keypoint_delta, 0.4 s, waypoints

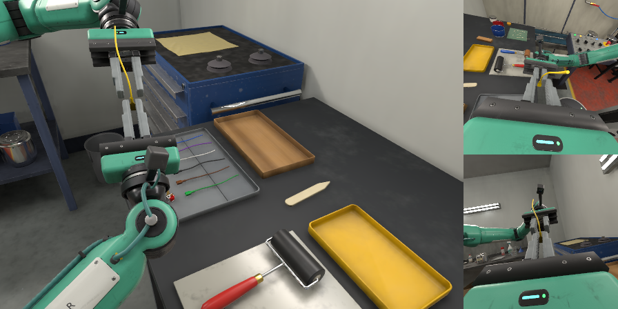R -162 235 470, -27 -48 83, 94 5 33, 9. L -170 211 495, 27 48 -84, -94 -5 -33, 20. Camera 483, 1 57 82, 100 -2 0

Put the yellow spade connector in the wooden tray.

R500500500508501503492500497 L502503493
